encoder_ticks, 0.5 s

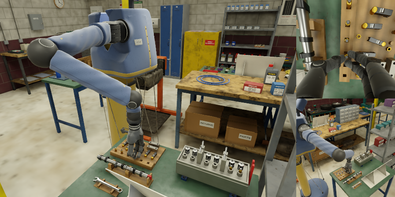R joints 87 72 -123 116 -58 -16 28, 515 -504 41, 0 -1 -100, -20 98 -1, 0, tips 0 -11 176, 15 14 179, -15 7 176. Torso joints 888. Camera 1124 -1098 763, -59 70 -41, 77 64 -2
3035,2871,653,3366,1386,1861,2367,0,0,-11,176,15,14,179,-15,7,176,888

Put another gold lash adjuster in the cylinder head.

3106,2854,686,3379,1295,1916,2415,0,0,-7,174,15,7,177,-15,8,176,890
